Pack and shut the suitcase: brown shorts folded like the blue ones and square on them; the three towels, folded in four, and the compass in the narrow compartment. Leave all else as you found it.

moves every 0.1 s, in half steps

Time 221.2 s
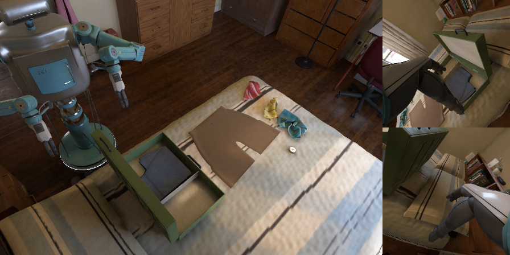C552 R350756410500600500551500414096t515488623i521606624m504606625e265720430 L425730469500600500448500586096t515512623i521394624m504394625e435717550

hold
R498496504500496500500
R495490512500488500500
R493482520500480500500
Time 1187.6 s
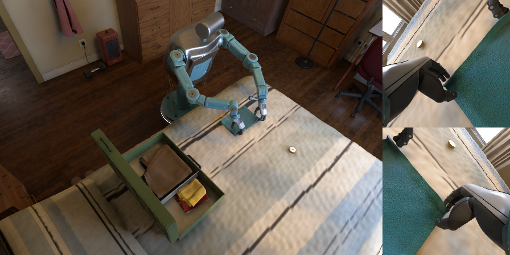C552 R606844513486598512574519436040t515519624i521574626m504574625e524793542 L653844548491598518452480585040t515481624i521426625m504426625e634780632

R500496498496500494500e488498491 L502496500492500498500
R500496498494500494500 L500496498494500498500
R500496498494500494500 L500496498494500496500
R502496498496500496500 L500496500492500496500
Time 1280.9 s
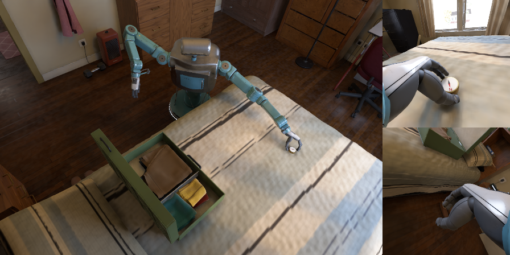C552 R421832580501600506482506402036t515521624i521572625m504572625e404761667 L706850480504580441401509506056t516489625i521418625m504418625e640809572

Lt499489500i500512500m500512500
Lt500490500i500512500m500512500
Lt500501500i500501500m500502500
Lt501494499i500504499m500499500
Lt501487498i499507498m500500499
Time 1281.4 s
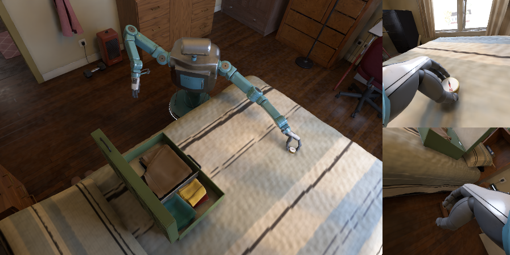C552 R421832580501600506482506402036t515521624i521572625m504572625e404761667 L706849480504580441401509506047t515486625i521424626m504424625e640809572

Lt501484497i499509498m500502499
Lt501483497i499512498m500506499
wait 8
L498504500
hold
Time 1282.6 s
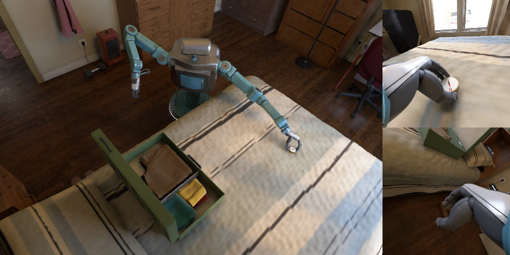C552 R421832580501600506482506402036t515521624i521572625m504572625e404761667 L706850480504580441401509506044t515484624i521424625m504424625e641809572

hold
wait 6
L498500500
L498498500
L498492500
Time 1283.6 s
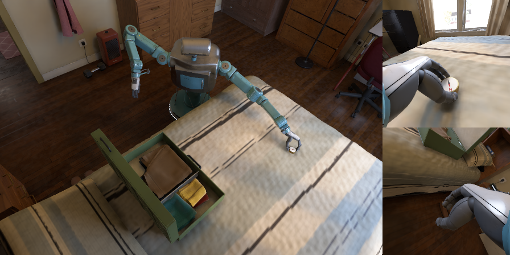C552 R421832580501600506482506402036t515521624i521572625m504572625e404761667 L706849480504581441401509506044t515484624i521424625m504424625e641809572

L498488502
L498486504
L498488502t500484498m501509498
L498486502500500502500
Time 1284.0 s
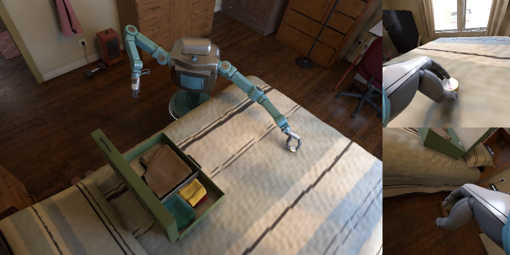C552 R421832580501600506482506402036t515521624i521572625m504572625e404761667 L705847481504581441401509506041t516482624i521429625m504423626e643809574

L498486502
L498488502
L498492502
hold
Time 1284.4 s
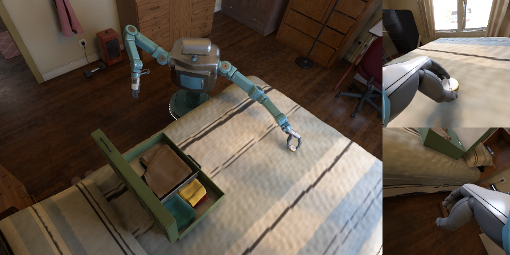C552 R421832580501600506482506402036t515521624i521572625m504572625e404760667 L705845481503581441400508505041t515482625i521429625m504423626e644808575

hold
hold
hold
L496500504
L492500508500502500500
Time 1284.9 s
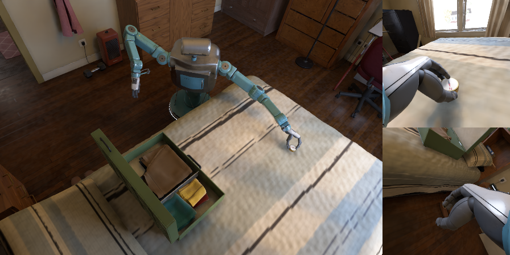C552 R421832580501600506482506402036t515521624i521572625m504572625e404761667 L705845481503581441400508506041t515482625i521429625m504423626e644808576

L487498511
L481498513502504500500
L479498515
L479498515502504500500
